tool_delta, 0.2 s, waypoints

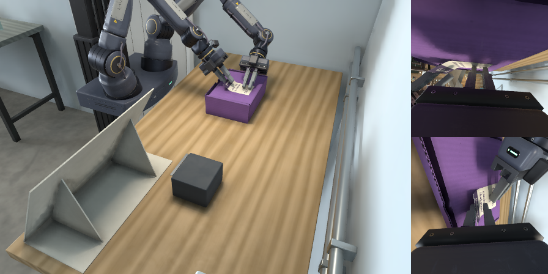R 94 583 1096, 65 70 -29, 64 -71 -29, 16. L 167 591 1069, -33 56 -76, 92 -1 -40, 13. Base. Camera 1459, 0 62 78, 100 0 0

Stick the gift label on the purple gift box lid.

R500501499500500499501 L506499503500502499500 B500500500
